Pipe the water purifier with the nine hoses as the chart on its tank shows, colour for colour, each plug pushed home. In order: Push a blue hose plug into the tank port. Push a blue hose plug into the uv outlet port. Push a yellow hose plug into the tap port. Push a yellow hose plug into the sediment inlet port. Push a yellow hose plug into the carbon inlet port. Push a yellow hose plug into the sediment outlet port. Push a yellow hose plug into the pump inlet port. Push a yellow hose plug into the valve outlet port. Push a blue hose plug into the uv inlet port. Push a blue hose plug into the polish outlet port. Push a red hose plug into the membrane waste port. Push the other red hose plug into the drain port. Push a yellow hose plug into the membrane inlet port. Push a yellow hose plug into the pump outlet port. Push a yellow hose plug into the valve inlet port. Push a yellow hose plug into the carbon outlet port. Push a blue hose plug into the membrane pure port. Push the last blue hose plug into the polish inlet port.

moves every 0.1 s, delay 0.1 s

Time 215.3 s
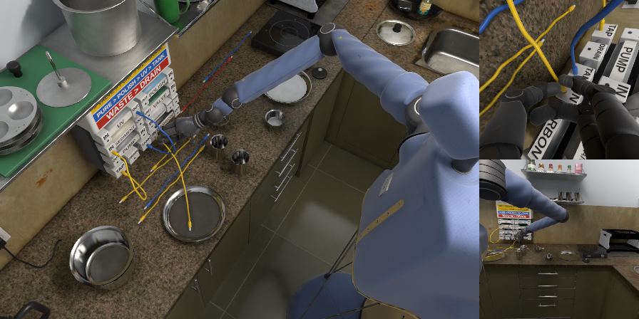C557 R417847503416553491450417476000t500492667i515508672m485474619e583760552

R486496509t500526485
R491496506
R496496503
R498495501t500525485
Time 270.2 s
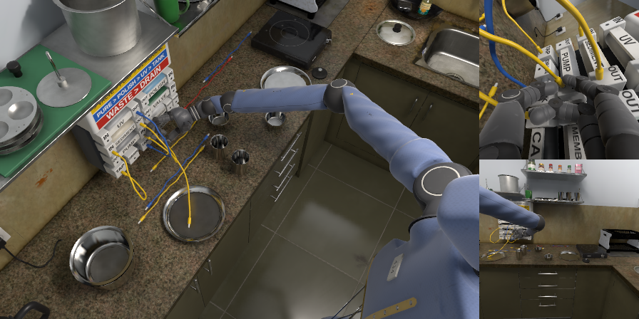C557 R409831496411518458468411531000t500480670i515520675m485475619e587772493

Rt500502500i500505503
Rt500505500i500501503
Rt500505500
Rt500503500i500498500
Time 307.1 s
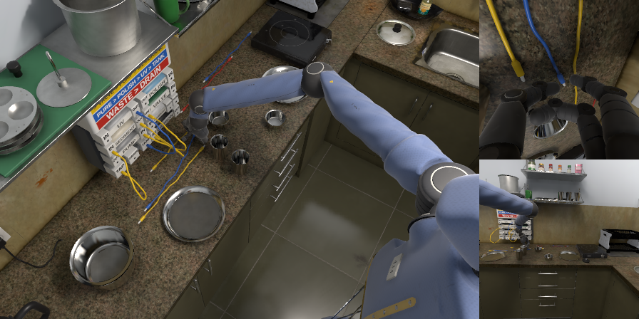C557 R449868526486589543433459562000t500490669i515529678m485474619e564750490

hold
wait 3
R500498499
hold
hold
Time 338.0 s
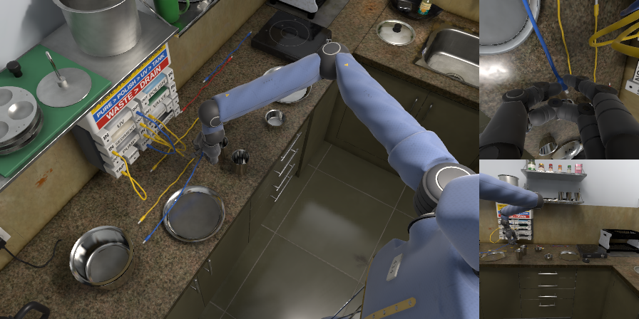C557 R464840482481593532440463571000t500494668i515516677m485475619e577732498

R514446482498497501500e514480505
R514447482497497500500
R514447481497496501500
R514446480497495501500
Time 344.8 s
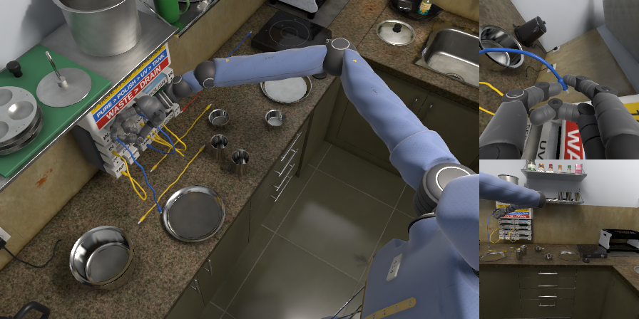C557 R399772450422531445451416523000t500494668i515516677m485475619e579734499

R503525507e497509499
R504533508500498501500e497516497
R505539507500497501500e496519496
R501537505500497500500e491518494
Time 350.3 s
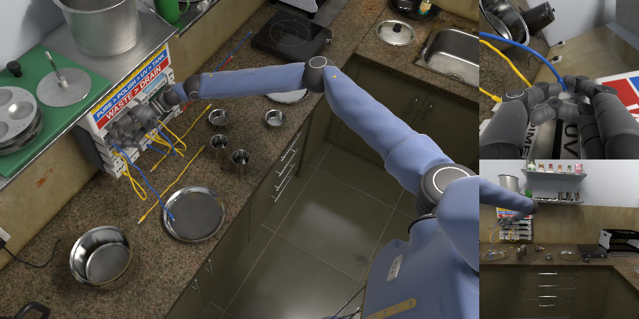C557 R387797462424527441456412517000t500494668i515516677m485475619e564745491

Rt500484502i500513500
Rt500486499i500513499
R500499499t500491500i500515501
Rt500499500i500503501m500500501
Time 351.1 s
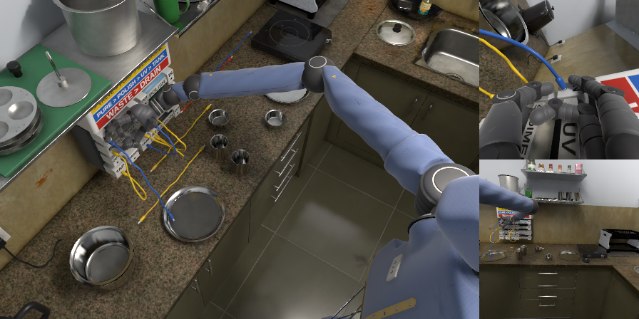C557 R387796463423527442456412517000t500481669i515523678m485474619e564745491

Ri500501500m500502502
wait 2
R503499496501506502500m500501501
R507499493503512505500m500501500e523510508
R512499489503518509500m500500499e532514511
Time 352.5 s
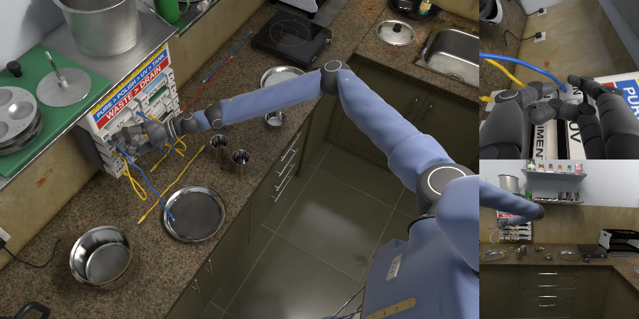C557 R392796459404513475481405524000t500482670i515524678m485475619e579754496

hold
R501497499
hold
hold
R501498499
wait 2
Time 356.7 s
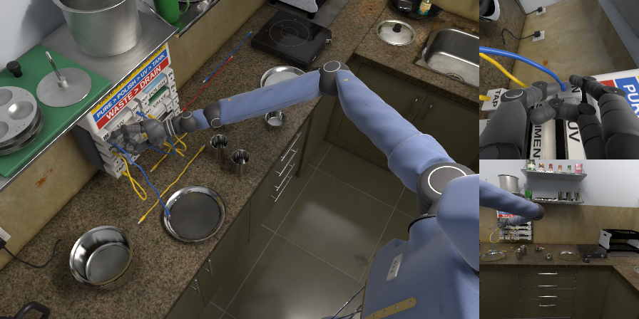C557 R390796460404513475481405524000t500490669i515528678m485475619e578754495

hold
hold
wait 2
R501499498
hold
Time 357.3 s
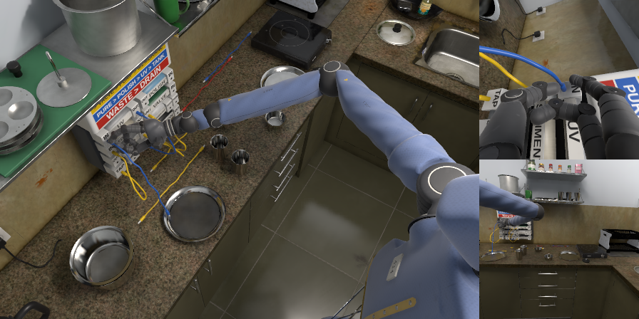C557 R390796460404513475481405524000t500490669i515528678m485475619e578754495

R501498498
hold
hold
R505497500
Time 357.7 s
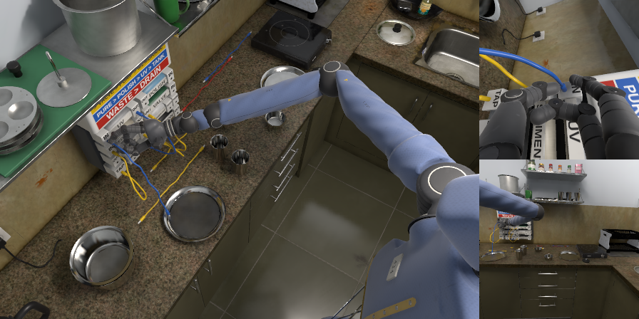C557 R390796460404513475481405524000t500490669i515528678m485475619e578754495

R513496503
R527495507
R542494509
R555495510e548489515
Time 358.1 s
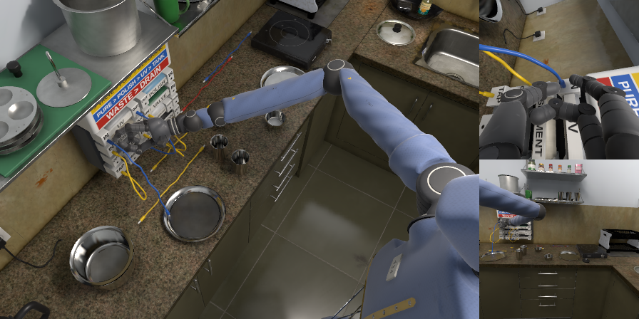C557 R398795463404513475481405524000t500490669i515528678m485475619e589753499

R564498510e553488514
R557494505508499500500e549483512
R542487497520499499500
R524481488530497498500
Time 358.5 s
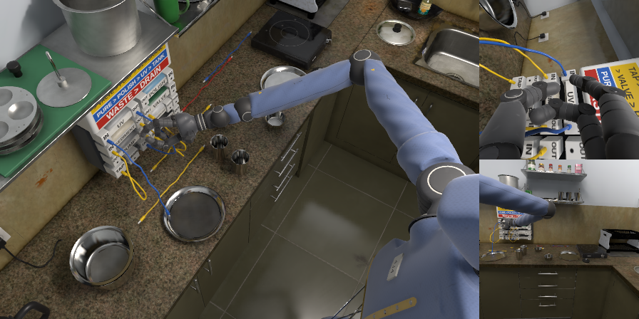C557 R422793466404515476481403516000t500490669i515528678m485475619e609745504

R512480484533496497500
R506481483534496496500
R505484483534495495500
R505487484533494495500e492480501
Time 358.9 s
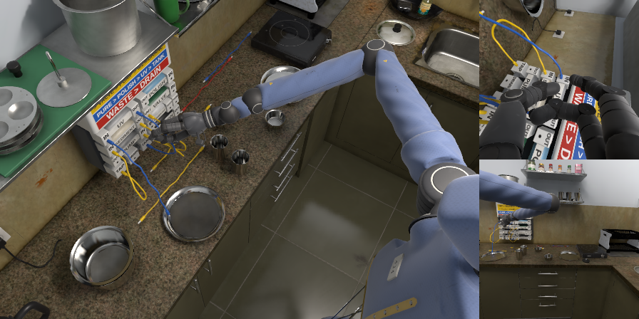C557 R427787460406529483477408469000t500490669i515528678m485475619e611737506

R505489484533493495500
R504491483533492494500
R504493483532492493500
R504493483531491493500
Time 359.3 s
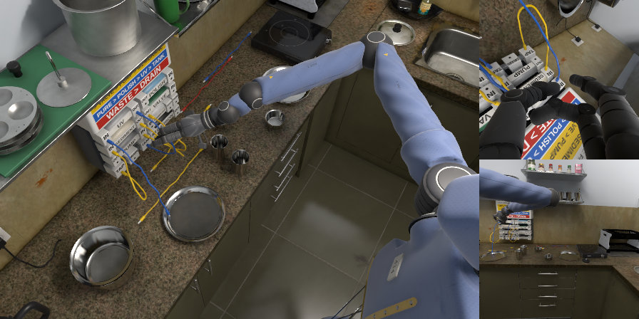C557 R429784455410543490477435428000t500490669i515528678m485475619e606730505

R505494482532490492500
R505495483531489492500e477481497
R504495483530488491500
R504495483530488490500
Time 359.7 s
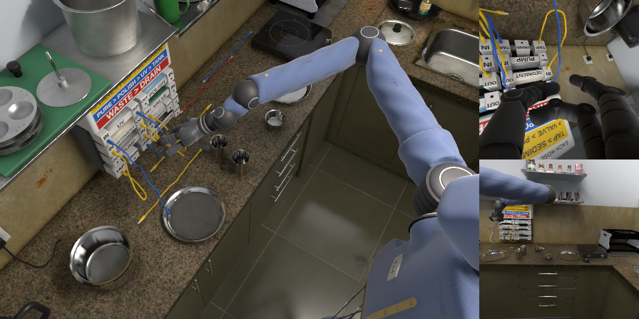C557 R431782448416554499485476404000t500490669i515528678m485475619e596723504

R504496483530488489500
R504497483529487489500e467477490
R503498482529486488500
R504500482528485487500
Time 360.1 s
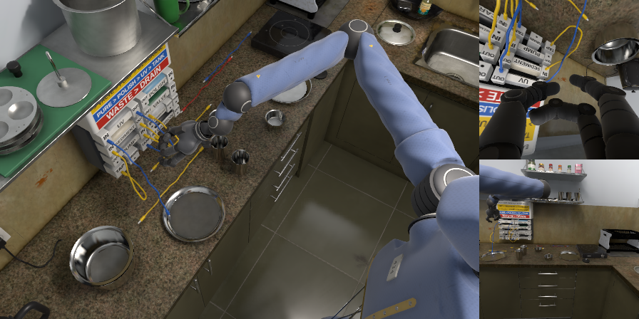C557 R432782442423564509504519402000t500490669i515528678m485475619e582714500

R504501482528485486500
R504504483527485486500
R503506483526485486500e459476479
R504510482525484484500
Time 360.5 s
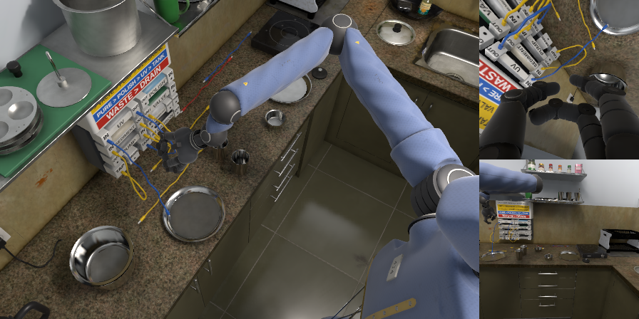C557 R434783436433571520531552421000t500490669i515528678m485475619e566704493

R504513482525483483500
R504518482524483483500e456482471
R504523482523483483500e454474465
R504530482523483482500e451468458
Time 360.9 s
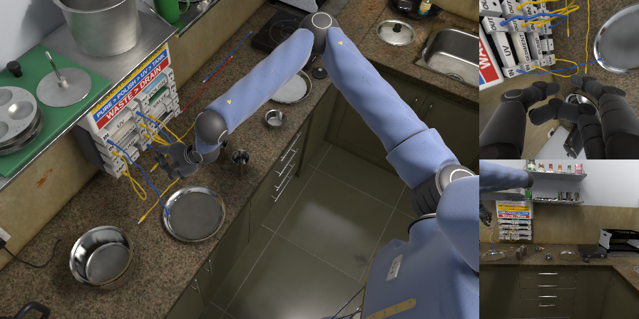C557 R435790430443576531561564454000t500490669i515528678m485475619e548694481

R504536483522483481500e451475455
R505544484520484481500e452496458
R504552485518484482500e453515461
R504561487516486483500e456528465
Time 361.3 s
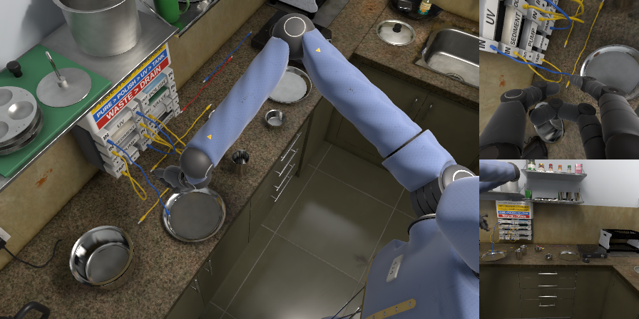C557 R437808423455579542584553491000t500490669i515528678m485475619e528690463

R503565489514487485500e460535467
R502566490512488486500e464538468
R500566491511489487500e467541468
R497563494509490488500e472543471
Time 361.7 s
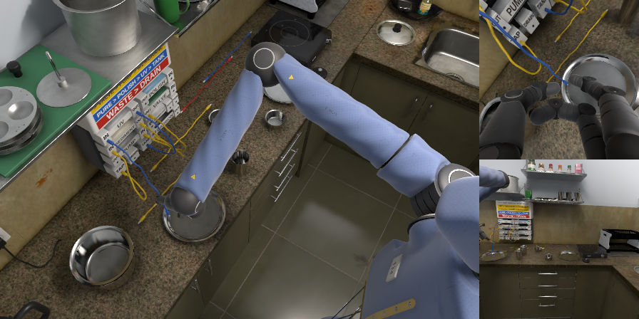C557 R438836420463579550593533517000t500490669i515528678m485475619e512704448

R494560497508491489500
R490551502507493491500e485546482
R488539506505495494500
R489526508502497497500
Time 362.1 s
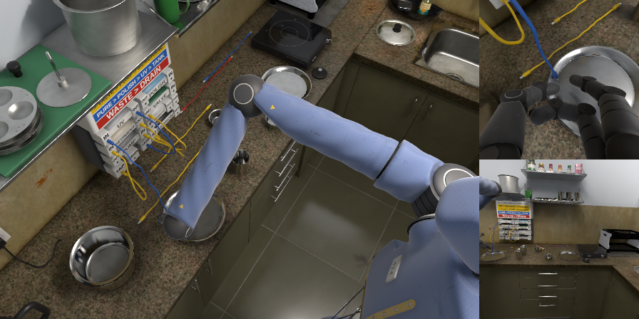C557 R434860420470578555594515530000t500490669i515528678m485475619e504722439

R490515507501498499500
R493505504
hold
hold
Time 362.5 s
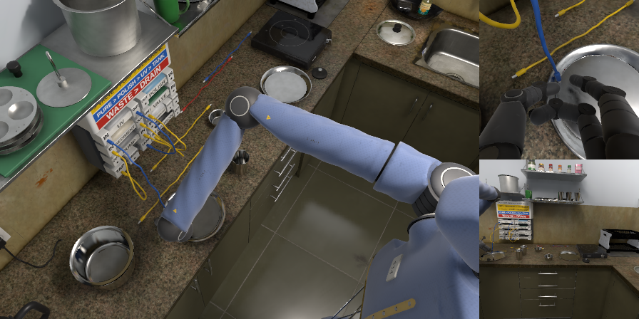C557 R430866423470577556594513533000t500490669i515528678m485475619e504725438

hold
R501500500498497500500e508505513
R500502502497493501500e515507525
R499505506496489502500e525512539
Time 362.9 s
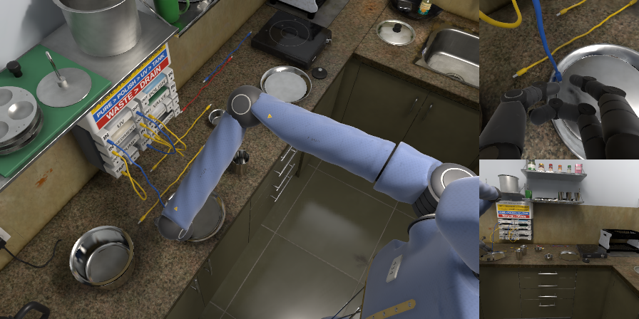C557 R430867423467578553592514537000t500490669i515528678m485475619e507726443

R496506507495486504500e533514546
R494506508496488504500e530515538
R493506505497492503500e521514525
R493504502e510510511
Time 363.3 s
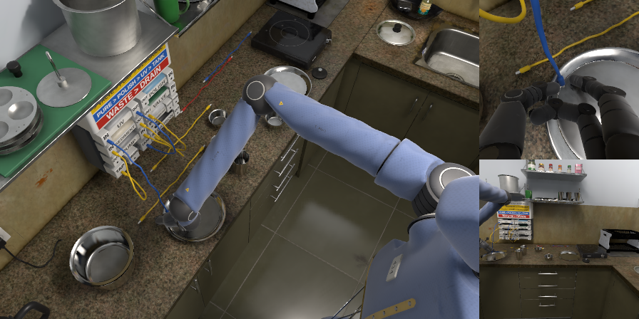C557 R427870426457579543585519550000t500490669i515528678m485475619e517731457

R494500501499498501500e505504504
Rt500500499e504504503
Rt500501496
Rt500499497
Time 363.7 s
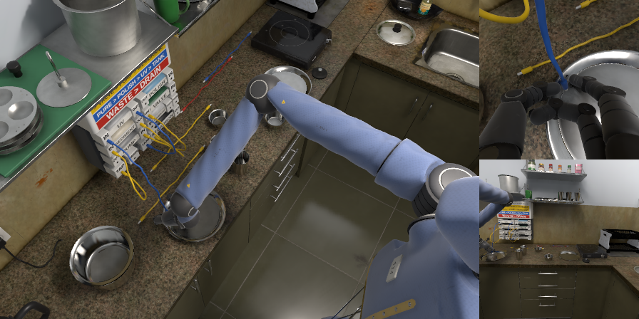C557 R426870427456579542584520551000t500491667i515528678m485475619e519732458

R501499499t500500498
Rt500499502i500489500
Rt500499503i500483497
Rt500499503i500483497
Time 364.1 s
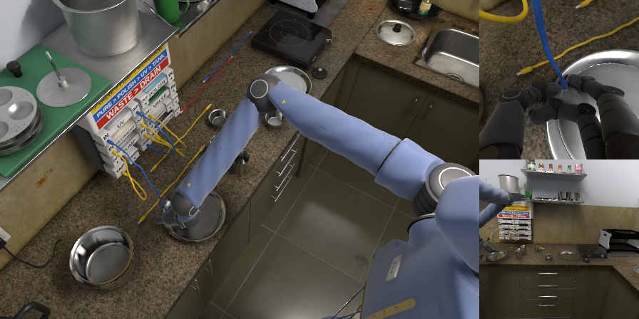C557 R426871427455579541584521551000t500491667i515519678m485475619e519732459

Rt500500502i500483495
Rt500502499i500482494
Rt500505496i500481493
Rt500506495
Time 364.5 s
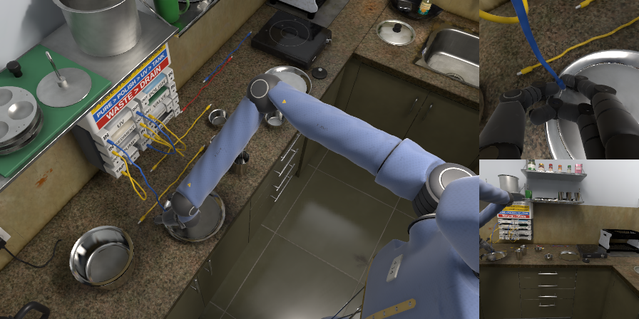C557 R426870427455579541584521551000t500489668i515513677m485475619e519732459

Rt500507494
Rt500509494
Rt500511493
hold
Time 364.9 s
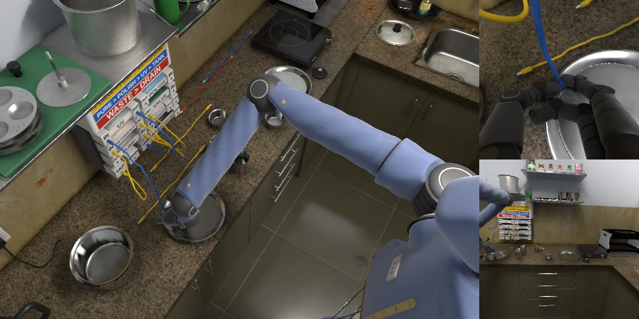C557 R426871427455579541584521551000t500492664i515513678m485475619e519732458

hold
R503493499
R506485498500501500500
R508474499498502501500
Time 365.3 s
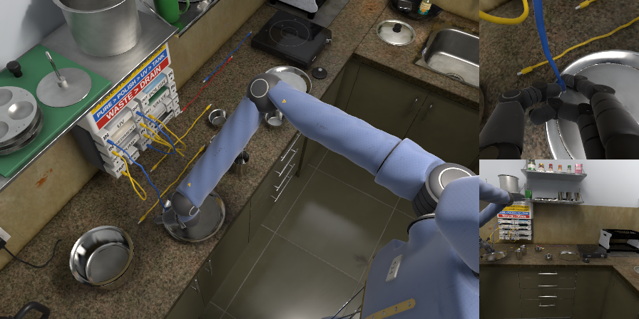C557 R427868427455579541584521550000t500492664i515513678m485475619e519731459

R510463500497503503500
R510451503495505505500t500498505e519474521
R509443504493507506500t500498506e521471523
R506438507491509506500t500500506e527471525
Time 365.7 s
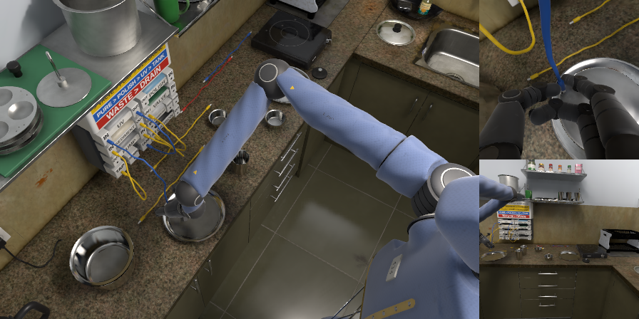C557 R431850428453579539585530543000t500488668i515512678m485475619e527720468

R505437508490510507500t500505501e529473525
R502436509489511507500t500512495e531474524
R502437510488511508500e532476523
R501438511487512509500
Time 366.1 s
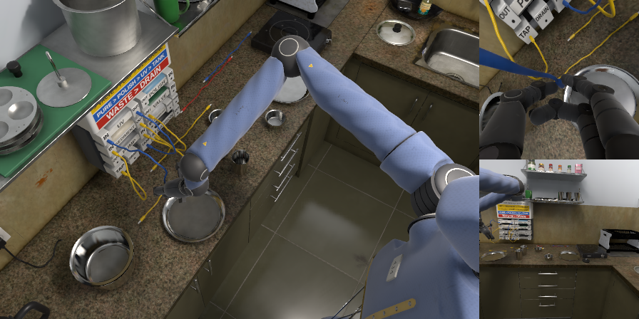C557 R432824432450580533586545524000t500489670i515512678m485475619e540708478

R501439512485514509500
R501443514483516510500
R501451516481517510500e540493523
R501459517479518511500
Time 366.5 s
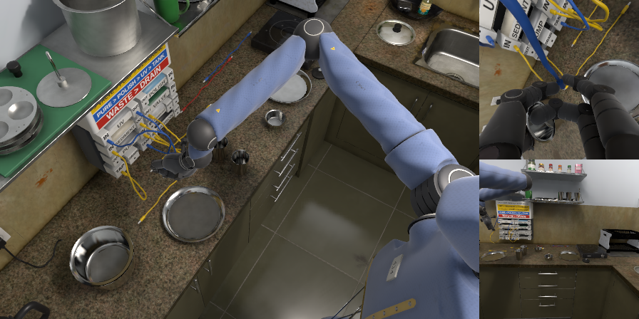C557 R432801438445579526581559492000t500490670i515513678m485475619e556702487

R501465516479518511500
R502472517478518510500
R502477517477517510500
R502482517477517510500
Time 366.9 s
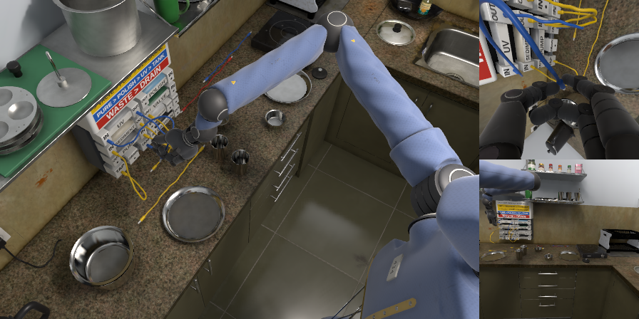C557 R433789446439577516564561453000t500490670i515513678m485475619e572705495

R502485517476518509500e536514515
R501488517476518508500e534514513
R501490517476517508500e533516512
R502494517475516507500e532518511
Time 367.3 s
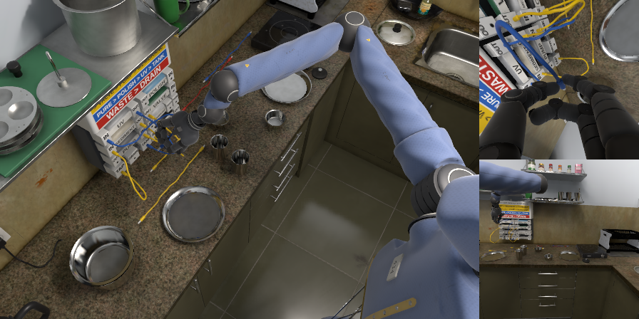C557 R433784453432573506541545421000t500490670i515513678m485475619e586710501

R502496517475516506500
R502498517475516506500
R502499517474516505500
R502499517473515505500
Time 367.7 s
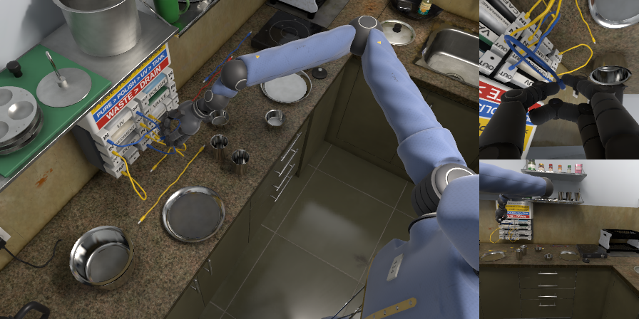C557 R433783461427568496517513402000t500490670i515513678m485475619e597717504

R502500517474515504500
R502500517474515503500e521513504
R501501517473514503500e519511504
R501501518473514502500
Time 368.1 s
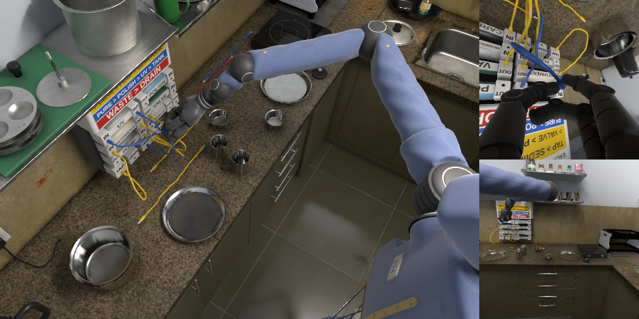C557 R433783469422562487496475403000t500490670i515513678m485475619e606722506

R502503517472513502500
R502502517472513501500
R502504517472512500500
R502504517472511500500
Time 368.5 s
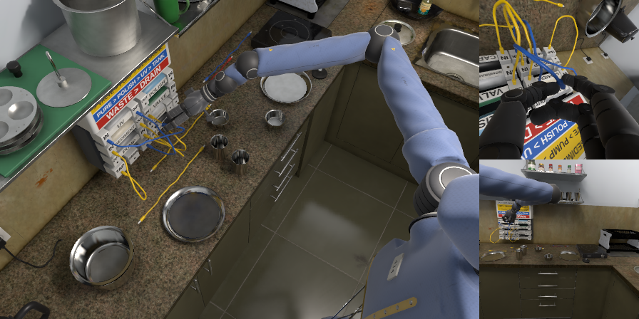C557 R434785477419554479480439424000t500490670i515513678m485475619e612727506

R502506517472511500500
R502508517472511499500e508511500
R501510517471510498500e503510500
R499513518471510498500
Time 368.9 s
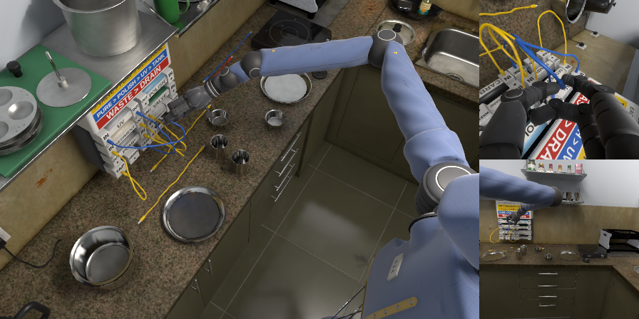C557 R434789484416545471469414459000t500490670i515513678m485475619e616731506

R496515519472509498500
R489513522476507498500
R482511524480505498500
R478506521486504498500
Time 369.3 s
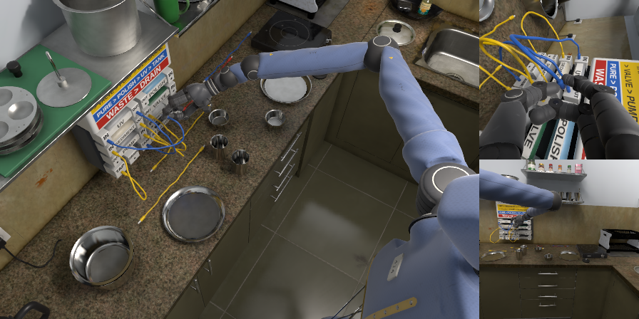C557 R429795494414536465463407496000t500490670i515513678m485475619e612738506

R480503516492502499500
R484500511
R490498506500501500500
R496497502
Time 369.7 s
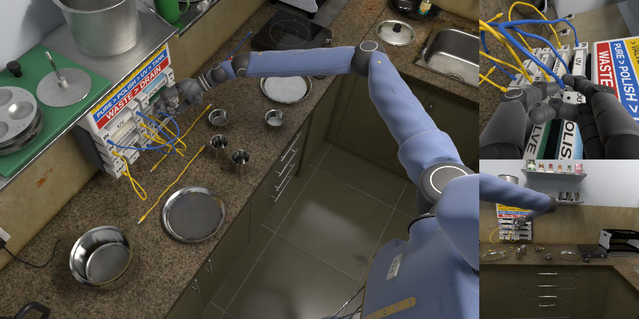C557 R422796500414534463462408503000t500490670i515513678m485475619e604741504

hold
hold
R500498499
R499498499500501500500
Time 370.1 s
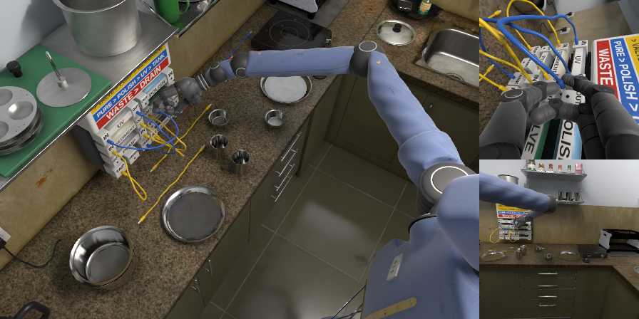C557 R422796500413534464462408503000t500490670i515513678m485475619e604741504

R499498500500502500500
R498497502500504501500
R495496504501507501500
R494496505501508501500e497502499
